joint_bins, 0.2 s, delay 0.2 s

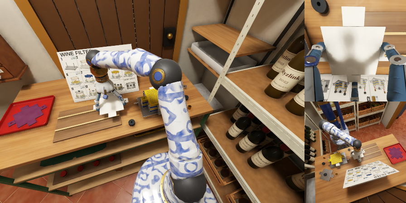R joints 4 40 50 77 -28 77 -17, 531 230 80, -2 2 -100, 48 88 1, 142, tips 0 -84 145, 67 36 147, -69 38 147. Torso joints 419. Base. Camera 16 130 592, 65 -18 -74, -27 -96 0

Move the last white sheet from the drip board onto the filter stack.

149 116 133 133 134 134 113 230 128 128 128 128 128 128 128 128 128 128 128 128 128
